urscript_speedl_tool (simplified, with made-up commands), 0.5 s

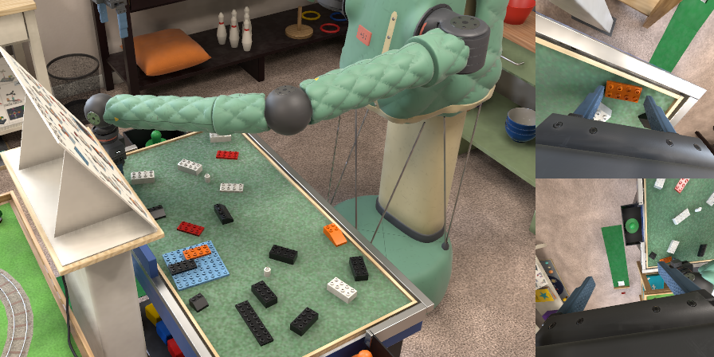R -422 828 1763, 0 100 0, 60 0 -80, 110. L -424 1157 1512, 0 100 0, -65 0 76, 70. Base. Camera 1198, 0 61 79, 100 -1 0

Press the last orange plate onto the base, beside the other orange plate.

right: speedl(in_tool([0.000, 0.000, 0.000, 0.00, 0.00, 0.00]), a=5)
right: rq_move(0)
left: speedl(in_tool([-0.001, -0.001, 0.016, 0.00, 0.00, 0.00]), a=5)
left: rq_move(92)
set_base([0.000, 0.000, 0.000])
